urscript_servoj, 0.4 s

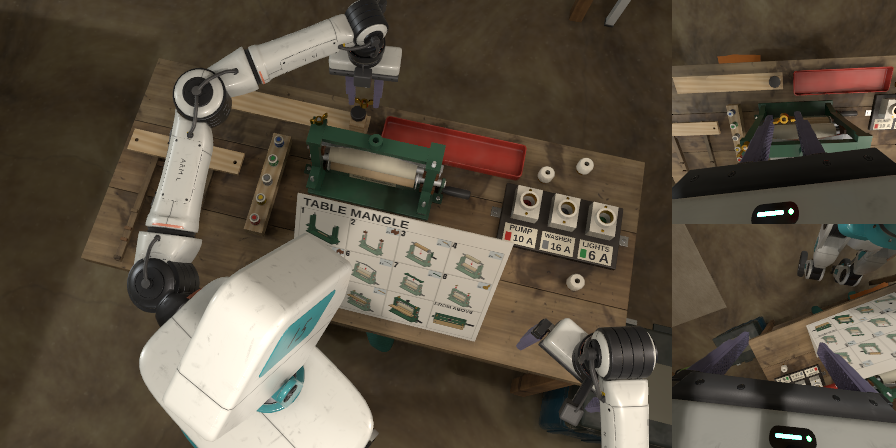R joints 128 60 -97 103 -65 111 -133, 393 -310 1150, 0 0 -100, 0 100 0, 128. L joints 107 35 -104 61 -76 93 60, 586 299 1031, 0 0 -100, 59 -81 0, 39. Torso joints 368. Base. Camera 94 -146 2214, 21 24 -95, 70 -71 -3
servoj([2.2282, 1.0420, -1.6912, 1.7946, -1.1352, 1.9286, -2.3295]) # right
rq_move(0) # right
servoj([1.8741, 0.6147, -1.8163, 1.0627, -1.3257, 1.6289, 1.0517]) # left
rq_move(178) # left
set_torso([0.368])
set_base([0.000, 0.000, 0.0000])

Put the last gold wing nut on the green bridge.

servoj([2.2282, 1.0429, -1.6910, 1.7947, -1.1350, 1.9283, -2.3299]) # right
servoj([1.9129, 0.4533, -1.7918, 1.0200, -1.2744, 1.6703, 1.4808]) # left
rq_move(197) # left
set_base([0.000, 0.000, -0.0002])
